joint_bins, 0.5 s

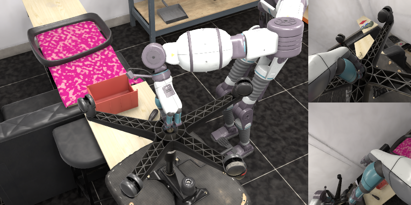R joints 81 62 -21 137 -107 81 -50, 548 -176 731, 40 85 -33, 83 -49 -25, 119, tips 21 -14 152, 30 130 154, 6 130 155. L joints 122 47 -111 73 72 -104 119, 800 500 422, 1 -2 -100, 12 -99 2, 0, tips 21 -54 151, 34 -68 155, 8 -64 152. Torso joints 532. Camera 1181 1246 1388, -28 -64 -72, -90 43 -3

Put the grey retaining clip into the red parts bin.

128 128 128 128 128 128 128 255 128 128 128 128 128 128 128 128 128 129 128 129 128 128 126 127 0 128 128 128 128 128 128 128 128 128 128
